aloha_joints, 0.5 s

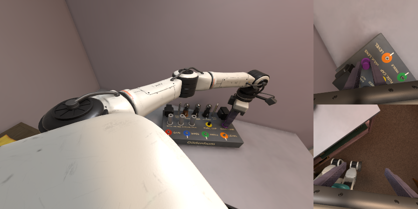R joints 110 63 -77 123 -64 110 -114, 330 -260 1093, 0 0 -100, 0 -100 0, 128. L joints 85 19 -85 41 -96 88 139, 635 228 887, 0 0 -100, -89 -46 0, 30. Torso joints 357. Base. Head 62 40. Camera 110 75 1336, 36 68 -64, 88 -47 0
[1.480, 0.326, -1.484, 0.708, -1.668, 1.541, 2.425, 0.23, 1.921, 1.092, -1.345, 2.141, -1.124, 1.919, -1.993, 1.00, 0.357, 0.000, 0.000, 0.000, 1.082, 0.697]

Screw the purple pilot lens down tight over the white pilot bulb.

[1.476, 0.327, -1.476, 0.714, -1.677, 1.541, 2.945, 0.00, 1.921, 1.092, -1.345, 2.141, -1.124, 1.919, -1.993, 1.00, 0.357, 0.000, 0.000, 0.000, 1.081, 0.697]
